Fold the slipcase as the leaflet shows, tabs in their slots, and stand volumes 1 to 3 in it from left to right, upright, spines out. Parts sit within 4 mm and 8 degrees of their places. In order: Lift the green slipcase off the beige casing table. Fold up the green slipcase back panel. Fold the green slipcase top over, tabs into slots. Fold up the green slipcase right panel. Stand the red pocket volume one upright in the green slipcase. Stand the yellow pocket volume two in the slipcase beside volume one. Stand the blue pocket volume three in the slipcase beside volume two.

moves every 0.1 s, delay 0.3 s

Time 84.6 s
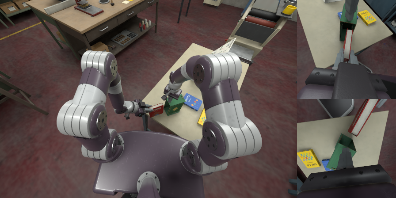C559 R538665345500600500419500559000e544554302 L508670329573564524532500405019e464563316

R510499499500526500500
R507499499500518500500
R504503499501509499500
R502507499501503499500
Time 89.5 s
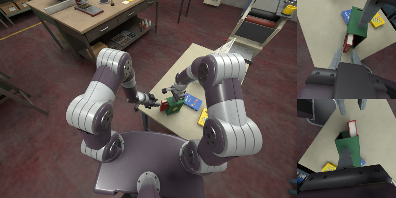C559 R545668345500600501468499595000e548555303 L516672343566572521536495407032e475562318

R518488505500513500500 L450516498478481490500
R527491509500521500500 L452512494479480488500
R535493513500526500500 L455509492480480486500
R540494516500529499500 L458506490482481484500
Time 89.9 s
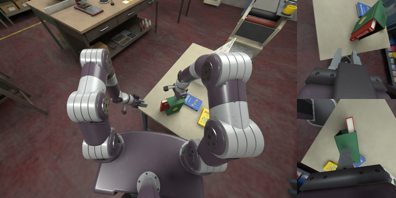C559 R548664346500600500475500597000e550553301 L493680344569570516555462426032e456569328

R542494516500531499500 L460502486484481482500
R542494516500532499500 L461498484485481481500
R541494515500530499500 L464495483487481480500
R539494514500528499500 L466492481489481478500
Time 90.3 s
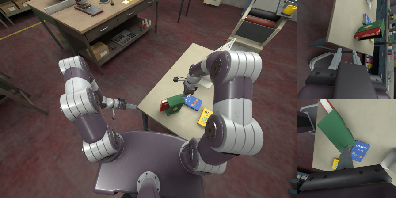C559 R564661352500600500515500599000e557554303 L474684341579558519560432458032e430579330

R533495512501524499500 L467489480491481477500
R526496510501519499500 L468487480494481477500
R516498506500512499500 L470486479496482477500
R507499502 L473486479498484478500
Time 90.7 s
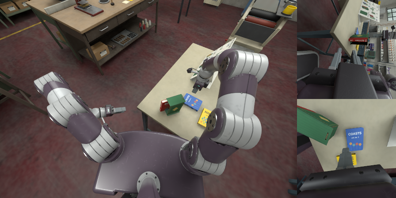C559 R581658359499600500556501583000e566557307 L458681334587536534542410488032e406590318

L477487482500486481500
L483489486501489485500
L489493491501493490500
hold
